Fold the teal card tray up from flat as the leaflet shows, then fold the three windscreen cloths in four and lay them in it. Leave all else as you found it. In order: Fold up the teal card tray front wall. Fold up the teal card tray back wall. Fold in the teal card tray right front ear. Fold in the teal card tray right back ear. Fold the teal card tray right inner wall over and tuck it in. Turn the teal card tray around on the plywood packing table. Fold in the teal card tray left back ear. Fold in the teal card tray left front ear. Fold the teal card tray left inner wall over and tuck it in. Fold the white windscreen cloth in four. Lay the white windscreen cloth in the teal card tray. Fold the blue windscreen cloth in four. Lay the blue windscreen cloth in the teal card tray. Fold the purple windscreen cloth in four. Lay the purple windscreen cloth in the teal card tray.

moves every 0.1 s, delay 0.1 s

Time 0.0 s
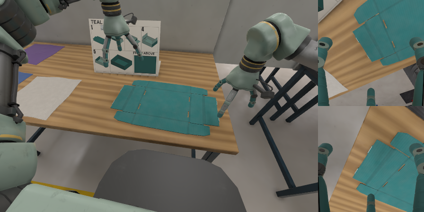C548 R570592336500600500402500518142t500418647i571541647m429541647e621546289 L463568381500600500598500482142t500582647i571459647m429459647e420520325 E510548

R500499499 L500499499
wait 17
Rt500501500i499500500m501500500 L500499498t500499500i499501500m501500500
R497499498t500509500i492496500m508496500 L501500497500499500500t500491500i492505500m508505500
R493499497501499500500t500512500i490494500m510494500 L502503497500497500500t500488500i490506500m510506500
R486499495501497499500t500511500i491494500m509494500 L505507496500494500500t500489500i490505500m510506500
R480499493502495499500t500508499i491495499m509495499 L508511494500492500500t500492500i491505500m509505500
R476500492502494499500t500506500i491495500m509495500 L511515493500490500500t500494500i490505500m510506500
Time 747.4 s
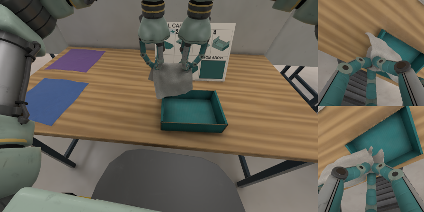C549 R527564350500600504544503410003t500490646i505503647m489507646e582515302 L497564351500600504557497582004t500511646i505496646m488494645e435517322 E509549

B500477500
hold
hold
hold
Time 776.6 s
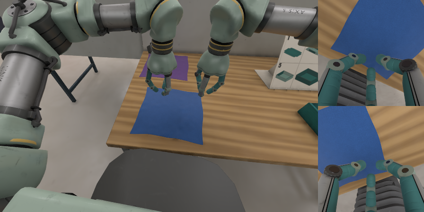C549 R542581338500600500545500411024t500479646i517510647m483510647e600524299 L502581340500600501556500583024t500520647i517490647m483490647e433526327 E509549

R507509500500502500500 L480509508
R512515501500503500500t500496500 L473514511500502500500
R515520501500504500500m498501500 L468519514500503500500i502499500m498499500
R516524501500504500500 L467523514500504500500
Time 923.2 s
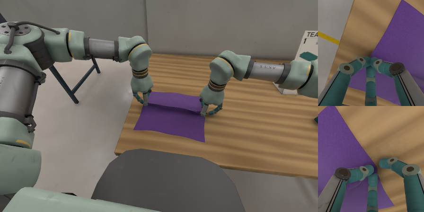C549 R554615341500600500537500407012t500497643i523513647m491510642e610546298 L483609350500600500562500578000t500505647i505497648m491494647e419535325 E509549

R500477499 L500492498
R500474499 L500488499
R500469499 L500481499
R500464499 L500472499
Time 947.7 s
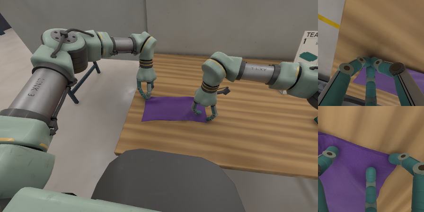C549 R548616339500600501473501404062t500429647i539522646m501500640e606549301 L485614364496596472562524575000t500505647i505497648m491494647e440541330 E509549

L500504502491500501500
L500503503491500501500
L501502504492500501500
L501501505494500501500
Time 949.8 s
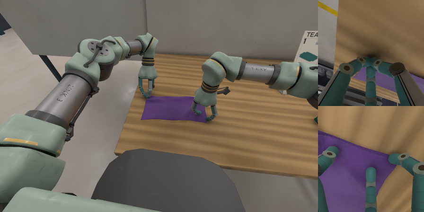C549 R548616339500600501473501404062t500429647i539522646m501500640e606549301 L485615368494591458561536570000t500505647i505497648m491494647e455547331 E509549

R500499499 L499498497t500482488i476514481m523514483
R500498499 Lt500495494i490506490m512507491
R500495499 L499496497501500500500t500509499i506497498m497499498
R500492499 L499495497t500514500i512493499m492495500
R500490499 L499494496502500500500t500514501i513492501m491494501
R499488498 L499493496503500500500t500509501i509495501m493495501
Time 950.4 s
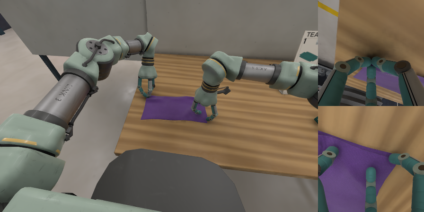C549 R548615339500600500472500404062t500429647i539522646m501500640e606548300 L485615367494591459561536571013t500516646i511493646m487493646e454546331 E509549

R499488498 L499493496503500499500t500503500m497498500
R499489499 L500493497503500499500
R500491499 L499494497503500499500t500499500
R500493499 Lm501500500
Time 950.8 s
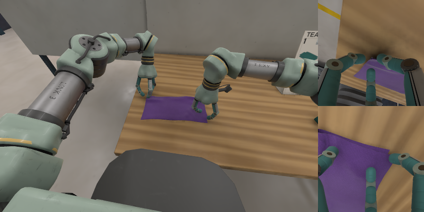C549 R548612339500600501473501404062t500429647i539522647m501500640e606546300 L485613367495592461561533572025t500521646i518490646m482490646e450544331 E509549

R500495499 L499497497
hold
hold
hold
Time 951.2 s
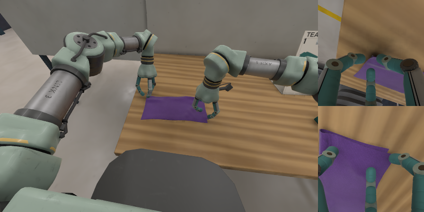C549 R548611339500600501473501404062t500429647i539522647m501500640e607545300 L485612367495593463561532572024t500520647i518490646m483490646e449543331 E509549

R499495497t500512500i496498500m484509505 L499494498502500500500t500505500i504498500m496498500
R500491495t500521500m466520507 L499489497505500500500t500508500i506496500m493496500
R500483491t500520500i496498500 L499480495510500499500
R500478488t500515499i496498500 L499472494514501498500
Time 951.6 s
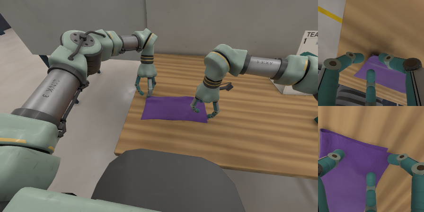C549 R548609338500600500472500404066t500447647i536521647m476514646e607544300 L485610367495594466561529573036t500527647i522487646m478487646e446540330 E509549

R500477486501502500500t500511500 L500471494515504497500i502499500
R499479485500504500500t500508500i499500500 L501472495514508496500
R500484486500507500500t500504499i493496498m506496498 L503478497511513496500
R500487487500508500500t500503500i499500500m499500500 L506481498509517496500
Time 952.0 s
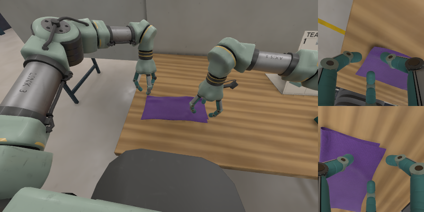C549 R548603334500600501470501405063t500457647i533519646m468519647e609541298 L485603366497598481567517573040t500528647i524486646m476486646e437533329 E509549

R499488488500509500500t500505499i495497499m504497499 L509484499508519497500
R499490488499509500500t500512498i489493497m511494497 L512486499508520497500
R498491489499509500500t500501500i500499500m500501500 L516487499508520497500
R499493489499509500500t500499501i505503501m495503501 L518489499508519496500
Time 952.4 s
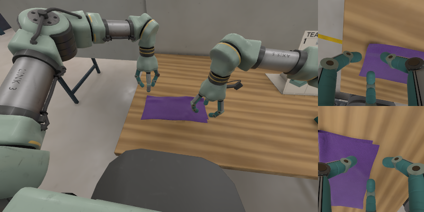C549 R548600331500600501461500408045t500466645i525514644m475514645e610540297 L488598366497599490580509559040t500528647i524486646m476486646e436529328 E509549

R499494490500509500500 L521491500507519496500
R499495491500509500500 L521493501507518497500
R499496494500508500500 L518495501506515498500
R499497495 L514497501505511498500
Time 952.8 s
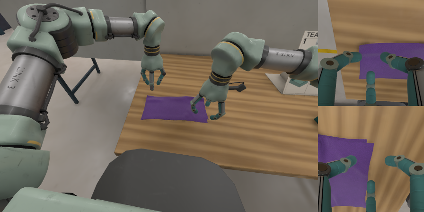C549 R547599328500600500453500412060t500462647i533519646m467519646e610540297 L495596367499600497590502543040t500528647i524486646m476486646e439528328 E509549

L509498500503507499500
hold
R499499499500501500500
hold
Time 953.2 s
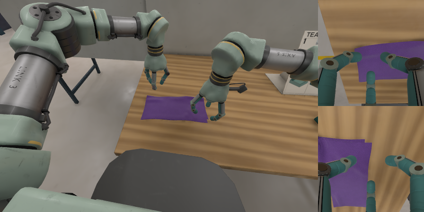C549 R547598328500600500450500413060t500462647i533519646m467519646e610540297 L497596368499600500593500538040t500528647i524486646m476486646e440527328 E509549

hold
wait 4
L499499500
hold
hold
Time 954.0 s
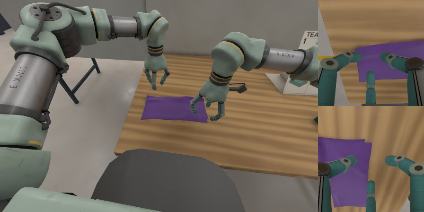C549 R547599328500600500450500414060t500462647i533519646m467519646e610540297 L497596368500600500593500538040t500528647i524486646m476486646e440527328 E509549

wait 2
R497499499500501500500t500499500i502501500m498501500 L502498499500502499500t500509500i508496500m492496500
R494499499500503500500 L504498500500505499500t500511500i510494500m490495500
R488499499500506500500m499501500 L508499501500510500500t500510500m491495500
R482499499500509500500 L512500502500515500500
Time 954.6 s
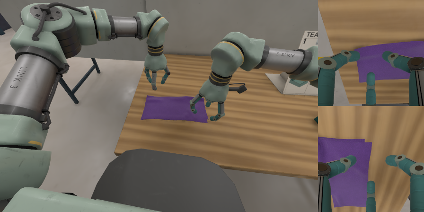C549 R546599328500600500449500414062t500461647i534520646m466520646e609540298 L498596368500600500594500535056t500537647i531482646m469482646e440528328 E509549

R478499499500511500500 L515500502500519500500
R475500499500513500500 L517500502500522500500
R475500500500514500500 L517501501500523500500
R475501500500514500500 L517502500500523500500
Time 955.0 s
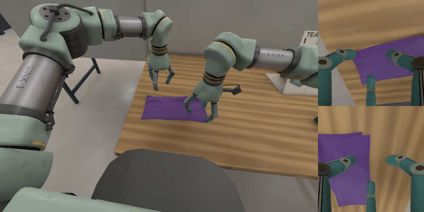C549 R540599328500600500439500421063t500461647i534520646m466520646e604541301 L502596369500600500599500517063t500540647i534480646m466480646e446528328 E509549

R477501500500514500500 L517503500500523500500
R478501500500514500500 L517503500500523500500
R478502501500514500500 L516504499500523500500
R479502501501514500500 L516504498500523500500
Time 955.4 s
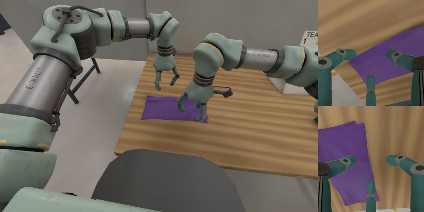C549 R534599328500600500428500430063t500461647i534520646m466520646e599542305 L507598370500600500600500493063t500540647i534480646m466480646e451529328 E509549

R479503501501513500500 L516505498500523499500
R480503501501513500500 L515506498500523499500
R481504501500513500500 L515507497500523499500
R482505502500514500500 L515508497501522500500
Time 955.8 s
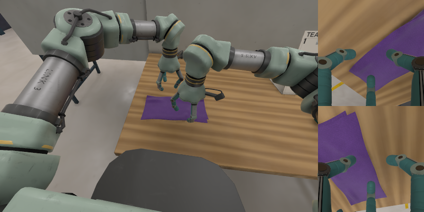C549 R527601329500600500419500441063t500461647i534520646m466520646e593544308 L512600369500600499595500469063t500540647i534480646m466480646e456531329 E509549

R482506502500513500500e484513508 L515509496501521500500
R483507502500512500500 L515511496501519500500
R484514502500509500500 L513516496500514500500
R486521503 L512522495
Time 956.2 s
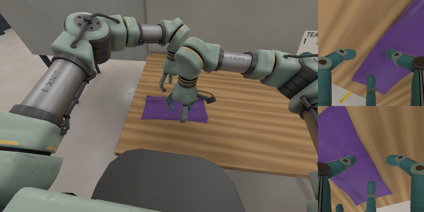C549 R522603330500600500412500453063t500461647i534520646m466520646e588548310 L517603369500600500586500449063t500540647i534480646m466480646e460533329 E509549

R489522502 L510522495
R492519502 L507519495
R495511501 L504511497
R497506500
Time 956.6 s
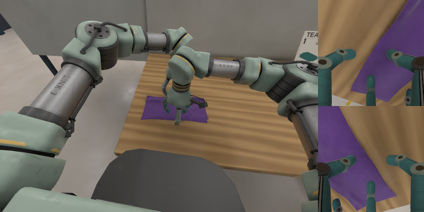C549 R519609331500600500410500455063t500461647i534520646m466520646e586552311 L520609368500600500584500445063t500540647i534480646m466480646e462537329 E509549

L500502498
hold
R500499499
hold
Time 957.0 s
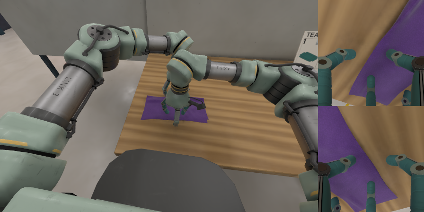C549 R518611331500600500410500455063t500461647i534520646m466520646e585553311 L520611368500600500584500445063t500540647i534480646m466480646e463538329 E509549

hold
R500500499 L500500499
R500502498 L500502499
R500506498 L500506499
R500509498 L500509499
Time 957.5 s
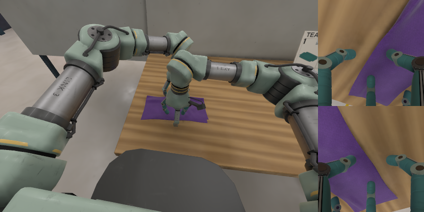C549 R519611331500600500410500455063t500461647i534520646m466520646e586554311 L520611368500600500584500445063t500540647i534480646m466480646e463538329 E509549

R500511498 L500510499
R500511498 L500510499
R500510498 L500509499
R500508499 L500508498
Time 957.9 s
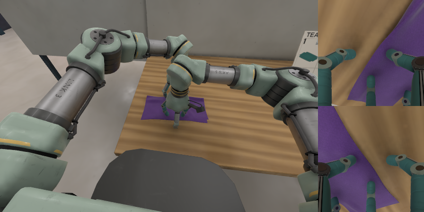C549 R519615330500600500410500455063t500461647i534520646m466520646e586556311 L521615368500600500584500445063t500540647i534480646m466480646e463540329 E509549

R499506499 L499506498
L499504498
hold
hold
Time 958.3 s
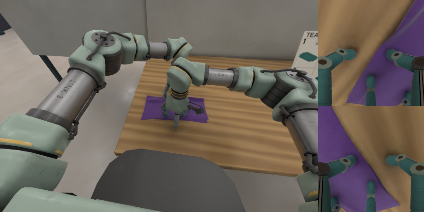C549 R519616331500600500410500456063t500461647i534520646m466520646e586557311 L521616368500600500584500445063t500539647i534480646m466480646e463541330 E509549

R500502500t500504500i497498500m503498500 L499502498t500496500i497502500m503502500
R500502501t500512500i490494500m509494500 L499502497t500488500i490506500m509506500
R500502502 L499502496i490506500
R500502502t500512500i490494500m509494500 L499502496t500488500i490506500m509506500
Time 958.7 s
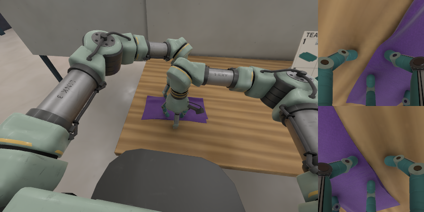C549 R519616331500600501410500456048t500468647i528516646m472516646e586557311 L521616367500600499584500445048t500532647i527484647m472483646e463541330 E509549

R500502502t500505500i496498501m508495501 L498502497t500495500i496503500m509505500
R499502502i496498501m504498501 L498502497t500501500i496502500m504502501
R499502502t500499500i496498500m504498500 L498502497t500502500i497502500m504502500
R500503502t500506498i494496497m505498498 L499502496t500495499i495502499m504502499
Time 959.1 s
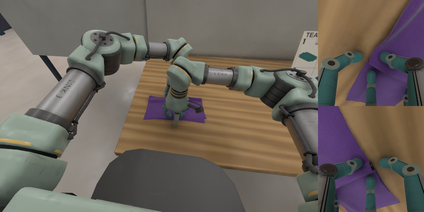C549 R518616332500600501411500455036t500473647i522513647m478512647e585557312 L520616367500600500584500445037t500529647i522488647m477488646e462541330 E509549

R500502502t500513496i485492493m514492494 L499502495t500487496i487507494m513507494
R501502502t500520492i479488488m521488488 L499502495t500480492i480512488m521511489
R500501502t500517493i481489489m520489489 L499501495t500481492i480512488m521512488
R499500502t500510496i490494495m511494495 Lt500488495i488507493m513507493
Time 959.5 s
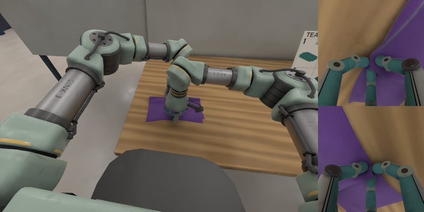C549 R519617333500600500410500455005t500487642i507504640m492504640e585557311 L520617365500600500584500445001t500512641i506497638m494496639e462541330 E509549

Rt500503500i497498500m503499500 L499498496t500497500i497501500m503502500
Rt500500501i500500502m500501502 Lt500500502i500499503m499500503
R500499500t500499501i502501502m498501502 Lt500502502i503498503m496498503
Rt500498502i503502503m497502503 Lt500502502i503498503m496498503
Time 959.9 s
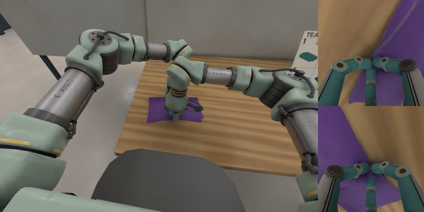C549 R519617333500600500410500455006t500487643i509505642m491505642e585557311 L520617365500600500584500445004t500512643i507496642m492495642e461541330 E509549

Rt500497502i503502502m496502502 Lt500502502i503498503m497498503
Rt500497502i504502502m496502502 Lt500502502i503498503m497498503
Rt500497502m497502502 Lt500503502i503498502m497498502
Rt500497502i503502501m497502502 Lt500494502m507505498
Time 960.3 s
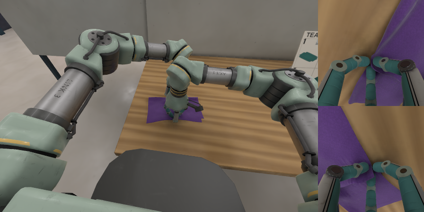C549 R519617334500600500411500455012t500486644i512507644m488507644e585557311 L520617365500600500584500445009t500513644i510494645m489493644e461541330 E509549

Rt500496502i502502501 Lt500487496m510506494
Rm497501502 Lt500486494m510506494
Ri501501501 Lt500484491m510507493
hold
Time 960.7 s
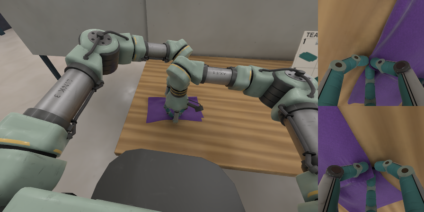C549 R519616334500600500411500455015t500485645i514509646m487508645e585557311 L520617365500600500584500445004t500506644i512493645m493492643e461541330 E509549

Ri501500501m497502502 Lt500485492
Lm509509493
hold
hold
Lm508510493
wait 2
Rt500510498m510494494
Rt500513495
Rt500513495m510493494
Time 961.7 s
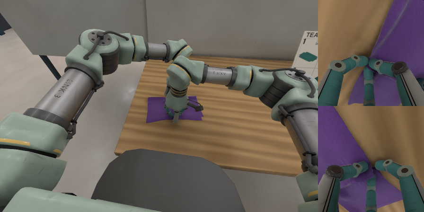C549 R519616334500600500410500455010t500489644i515509646m491506643e585557311 L520617365500600500584500445004t500504644i511492645m493490643e461541330 E509549

Rt500514494m510493493
Rt500514494
Rt500514493
Rt500514492m509491493
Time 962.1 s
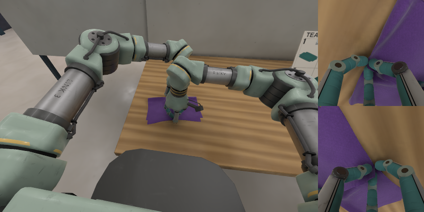C549 R519616334500600500410500455007t500495644i515509646m492509643e585557311 L520617365500600500584500445004t500504644i512492645m493490643e461541330 E509549

hold
Rm508490493
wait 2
Rm508490494 Lt500522503i509496502m486499505
Lt500532503i516493502m478496505
Lt500534502i518492502m476494505
